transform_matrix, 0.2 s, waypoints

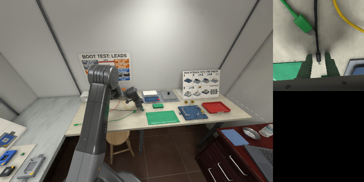R 144 -609 18, -32 -26 -91, 63 -78 0, 27. Base. Camera -124 -77 666, 43 -68 -60, -85 -53 0
matrix: 0.711 0.628 -0.317 0.144 0.574 -0.778 -0.255 -0.609 -0.407 -0.001 -0.913 0.018; gripper: 0.027
base: 0.000 0.000 0.000

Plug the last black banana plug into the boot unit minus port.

matrix: 0.714 0.623 -0.318 0.143 0.569 -0.782 -0.254 -0.609 -0.407 0.000 -0.913 0.017
